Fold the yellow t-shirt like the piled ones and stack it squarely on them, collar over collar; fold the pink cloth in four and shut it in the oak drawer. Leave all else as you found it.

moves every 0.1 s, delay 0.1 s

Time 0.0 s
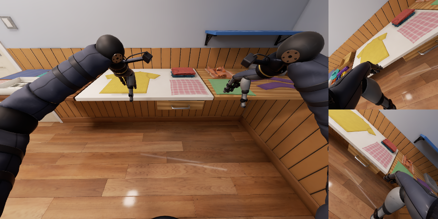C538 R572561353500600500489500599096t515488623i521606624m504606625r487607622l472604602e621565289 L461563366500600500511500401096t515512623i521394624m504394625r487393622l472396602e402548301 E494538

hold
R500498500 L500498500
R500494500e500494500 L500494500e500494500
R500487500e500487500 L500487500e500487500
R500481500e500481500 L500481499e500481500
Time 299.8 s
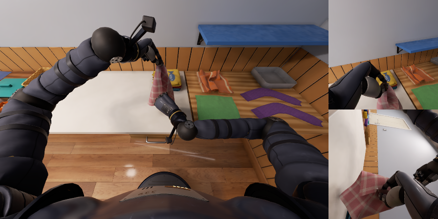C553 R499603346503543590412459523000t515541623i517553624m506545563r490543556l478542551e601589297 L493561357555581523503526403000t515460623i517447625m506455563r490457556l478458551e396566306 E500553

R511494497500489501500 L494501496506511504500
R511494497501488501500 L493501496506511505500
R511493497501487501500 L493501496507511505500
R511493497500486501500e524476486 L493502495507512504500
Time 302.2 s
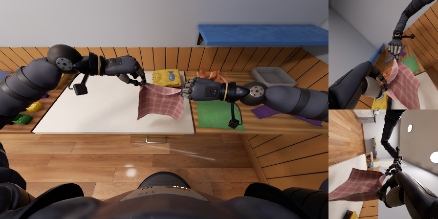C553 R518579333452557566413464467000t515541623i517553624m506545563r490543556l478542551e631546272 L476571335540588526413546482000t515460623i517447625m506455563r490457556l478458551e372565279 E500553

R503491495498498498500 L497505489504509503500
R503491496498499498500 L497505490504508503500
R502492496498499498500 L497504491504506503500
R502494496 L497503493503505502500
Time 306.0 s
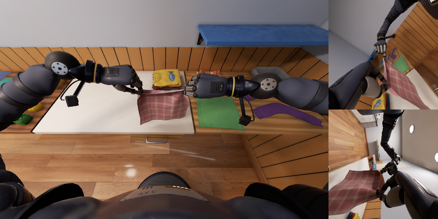C553 R520577330452562562412467465000t515541623i517553624m506545563r490543556l478542551e631544270 L474577330539588527409541499000t515460623i517447625m506455563r490457556l478458551e370567276 E500553

R500512500498501500500 L499512501
R500512501 L499512501
R500513501498500499500 L500513502
R500513501498500499500 L500513502
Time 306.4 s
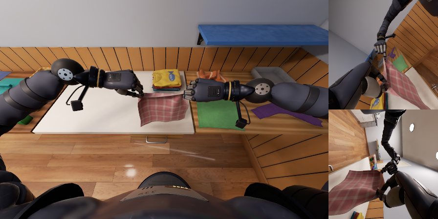C553 R520582330453564561412466467000t515541623i517553624m506545563r490543556l478542551e631546271 L473582330539588527409541499000t515460623i517447625m506455563r490457556l478458551e370569275 E500553

R500513502498501499500 L500513503500500501500
R500513502498501499500 L499514503499500502500
R500513504498501499500 L500513505499500502500
R500513507498502498500 L500513507498500502500
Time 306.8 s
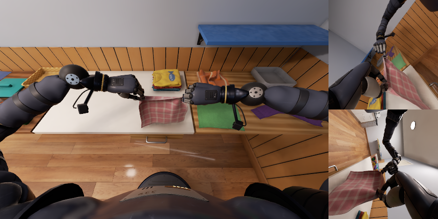C553 R520588331454566559411466469000t514541623i517553624m506545563r490543556l478542551e630547273 L473588332537589527408539499000t515460623i517447625m506455563r490457556l478458551e371571276 E500553

R500513510498502498500e494495511 L500513510498500502500
R500512512498502498500 L500513512498500502500e506502509
R500512514498502498500 L500512514498500503500
R500512515498502497500 L500512515499501503500
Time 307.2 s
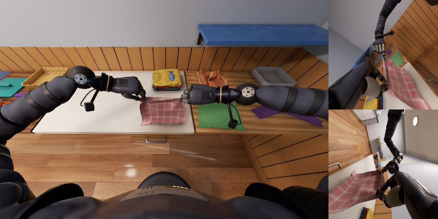C553 R520593336458569559409468473000t514541623i517553624m506545563r490543556l478542551e628545278 L473593337534591524407536498000t515460623i517447625m506455563r490457556l478458551e374573279 E500553

R500512516497502497500 L500513516499501503500
R499512517498502498500 L500512516498500502500
R500513517498502498500 L500512516498500503500
R500512516498502497500 L500512516498500503500
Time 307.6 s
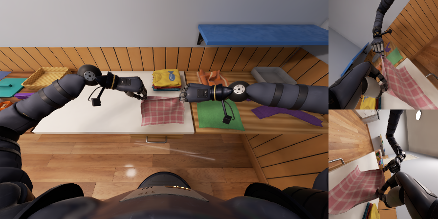C553 R520599343462573557407471476000t514541623i517553624m506545563r490543556l478542551e624546284 L473599343531593521405532498000t515460623i517447625m506455563r490457556l478458551e377575284 E500553

R500511515498502497500 L500512515498500503500
R500512514498502498500 L500513514498500502500
R500513513498502498500 L500513513498501502500
R500512513499502497500 L500512513498500502500
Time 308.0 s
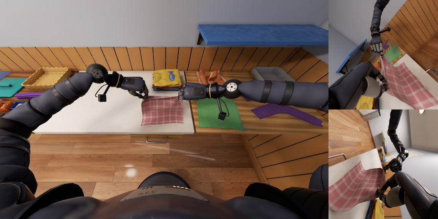C553 R520604349467576556406473480000t514541623i517553624m506545563r490543556l478542551e621546289 L473605350528594517404529498000t515460623i517447625m506455563r490457556l478458551e381577288 E500553

R500512513499502497500 L500511513499500503500
R499512512499502497500 L500512512499500503500
R499512511499502497500 L500512511498500502500
R500511511500502498500 L500511511498500502500
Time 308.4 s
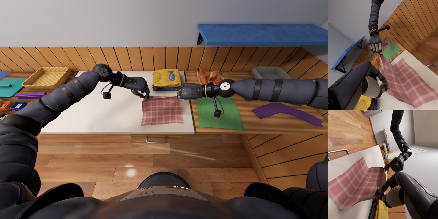C553 R520610355472578556404477483000t514541623i517553624m506545563r490543556l478542551e617545294 L473610355525596515403525497000t515460623i517447625m506455563r490457556l478458551e385579292 E500553

R500510511500502498500 L500510511498500502500
R500509510499502498500 L501509510499500502500
R500509510499502498500 L500509509499500502500
R499509509499502498500 L500509509499500502500
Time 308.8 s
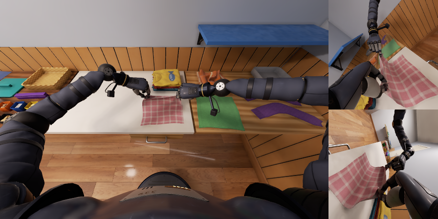C553 R520614359475580555403480486000t514541623i517553624m506545563r490543556l478542551e614546297 L473614359522597512403523496000t515460623i517447625m506455563r490457556l478458551e389580295 E500553

R500508508499501498500 L500508509499500502500
R500507507500501498500 L500507508499500501500e506499506
R500507506500501498500 L500506506499500501500e505499505
R500505505 L500505505499500501500e505499505
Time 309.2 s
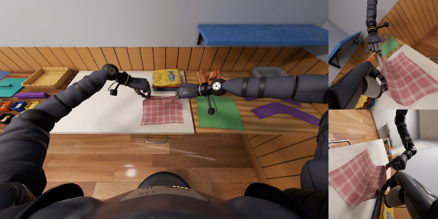C553 R519618362479581555402483488000t514541623i517553624m506545563r490543556l478542551e611546300 L473617362520597511402521496000t515460623i517447625m506455563r490457556l478458551e392580297 E500553

R500503503 L500503503
R500501501500501500500
L500500500
hold
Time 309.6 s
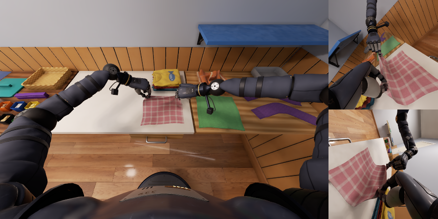C553 R519618363479581555402483488000t514541623i517553624m506545563r490543556l478542551e610546301 L473618363520598510402520496000t515460623i517447625m506455563r490457556l478458551e392580298 E500553

hold
hold
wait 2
Re504507497
Re504512497
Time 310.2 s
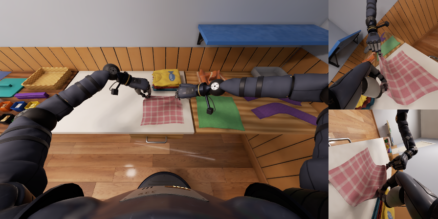C553 R519618363479581555402483488000t514541623i517553624m506545563r490543556l478542551e611547300 L473618363520598510402520496000t515460623i517447625m506455563r490457556l478458551e392580298 E500553

Re505514496
Re505516496 Le500501499
Re505518495 Le500500499
Re505519494
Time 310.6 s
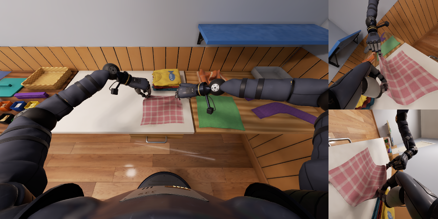C553 R519618363479581555402483488000t514541623i517553624m506545563r490543556l478542551e613553298 L473618363520598510402520496000t515460623i517447625m506455563r490457556l478458551e392580298 E500553

Re504522494
Re504523493
R500500499500500499500e503519494 L501500499
R501501497500500498500e502510496 L501501497500500501500
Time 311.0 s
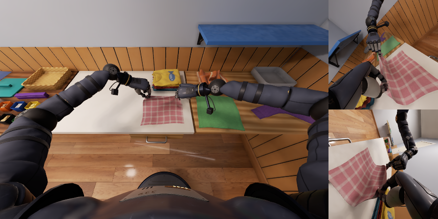C553 R519618363480581555402483488000t514541623i517553624m506545563r490543556l478542551e614562296 L473618363520598510402520496000t515460623i517447625m506455563r490457556l478458551e392580298 E500553

R501502495501501497500e501500499 L501503494
R500503494501502496500e500495501 L501503492500500501500
R500504493501502495500 L501504492500500502500
R501505492500502494500 L501505492500501502500
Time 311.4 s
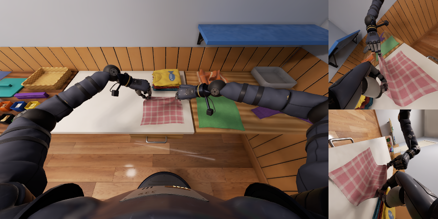C553 R520620361485581556401488490000t514541623i517553624m506545563r490543556l478542551e614562296 L473619361518598510402519496000t515460623i517447625m506455563r490457556l478458551e391580297 E500553

R501505492500502494500 L502506491500501502500
R501506491501502494500 L502506489500500502500
R501507490501502493500 L502506489500500502500
R501507490501503493500 L502506488500501502500
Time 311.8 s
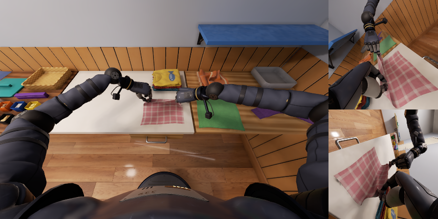C553 R521622358494582557400497493000t514541623i517553624m506545563r490543556l478542551e614562296 L474622357515598510401516497000t515460623i517447625m506455563r490457556l478458551e390581296 E500553

R500507490501503493500e496503503 L502507489500501503500
R500507490501502492500 L502508488500501503500
R500507491501502492500 L502507489500500503500
R500508490501503492500 L502507488500500502500
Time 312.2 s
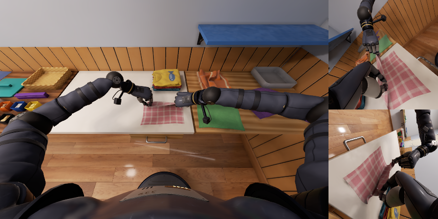C553 R521625354505581559400509497000t514541623i517553624m506545563r490543556l478542551e613564297 L475625352511599510401512498000t515460623i517447625m506455563r490457556l478458551e389581294 E500553

R500508490501503492500 L502508488500500502500
R500508490501503492500 L501509488500500503500
R500509490501503493500 L501508489500500503500e497498498
R499509490501503493500 L502508489500500502500e497498498
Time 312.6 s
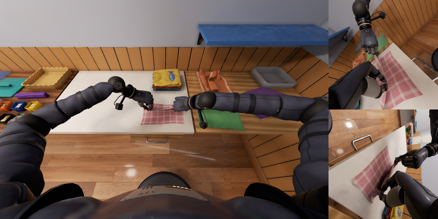C553 R522629349517579559402520501000t514541623i517553624m506545563r490543556l478542551e610566299 L475628347507599510400508498000t515460623i517447625m506455563r490457556l478458551e388581293 E500553

R500508491501503493500 L502508490500500502500
R500508491501502493500 L501509490500500503500
R500508492501502493500 L501508490
R500508493501502493500 L501507491500500502500
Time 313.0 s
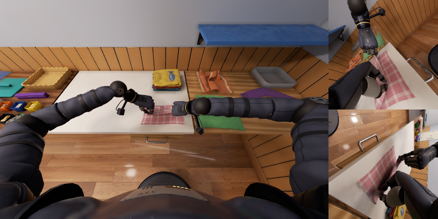C553 R522632346527575560405530505000t514541623i517553624m506545563r490543556l478542551e607569301 L476632343504599510400504498000t515460623i517447625m506455563r490457556l478458551e387582292 E500553

R499507493501502494500 L501507492500500502500
R499506494501502495500 L500506493500500502500t502489496
R500506494500502495500 L500505493
R500506495500502496500 L501505495500500501500
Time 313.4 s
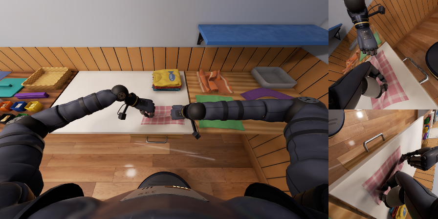C553 R522635343535572560408538509000t514541623i517553624m506545563r490543556l478542551e603571303 L476635339501599510400502498000t515460623i517447625m506455563r490457556l478458551e387583291 E500553

R500504496500501497500 L501504496500500501500
hold
hold
hold
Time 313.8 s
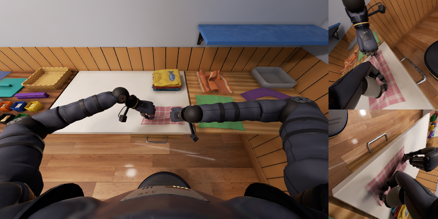C553 R523636342538571559409541510000t514541623i517553624m506545563r490543556l478542551e602572304 L476636338500600510400501498000t515460623i517447625m506455563r490457556l478458551e387583291 E500553

R500501499 L499501499
R500502497 L499502497
R500502495 L499502496
R500502495501501500500 L499502496500499501500
R500503494 L499503495
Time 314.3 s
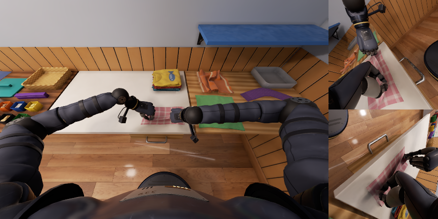C553 R522637340538570560409541510000t514541623i517553624m506545563r490543556l478542551e602573304 L476637337500599510400500497000t515460623i517447625m506455563r490457556l478458551e386583291 E500553

R499503493 L499504494
R499503493 L499504495
R499503494 L499503495
R499503494 L499503495
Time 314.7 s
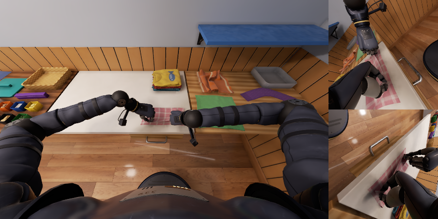C553 R522639337539570560409541511000t514541623i517553624m506545563r490543556l478542551e602574303 L476639334499600510400500497000t515460623i517447625m506455563r490457556l478458551e386584289 E500553

R499502494 L499503495
R500502495 L499502496
R500502496 L500502497
hold
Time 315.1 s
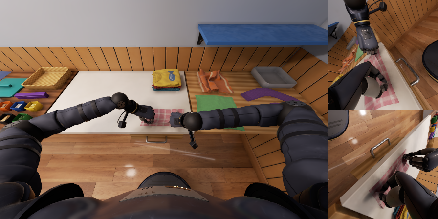C553 R522640335539570560409541511000t514541623i517553624m506545563r490543556l478542551e602576303 L475640333499600510400500497000t515460623i517447625m506455563r490457556l478458551e385584288 E500553

hold
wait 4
R500500499 L499500499
R500500498 L499500498
R501500497 L499500497
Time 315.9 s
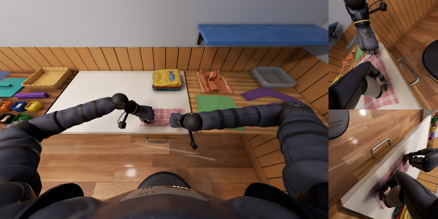C553 R522640335539570560409541511000t514541623i517553624m506545563r490543556l478542551e602576303 L475640332500600510400500497000t515460623i517447625m506455563r490457556l478458551e385584288 E500553

R501500496 L500500497500501500500
R501501497 L500500498
R501501498 L499500498
hold
